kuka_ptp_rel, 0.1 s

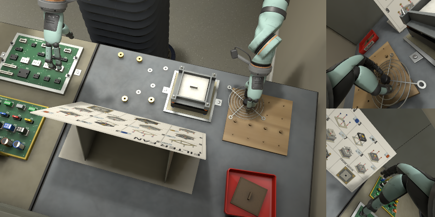R joints 121 25 -119 104 -126 59 -81, 462 16 244, 0 0 -100, 100 0 0, 81, tips 13 -10 103, 18 89 104, 3 90 105. L joints -8 66 -12 89 59 -39 35, 373 540 26, 1 0 -100, -98 -21 -1, 21, tips 13 -16 105, 13 -62 105, 5 -36 62. Torso joints 375. Base. Camera 841 386 933, -38 -10 -92, -25 97 0

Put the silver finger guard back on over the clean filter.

L: GRIP(20.1)
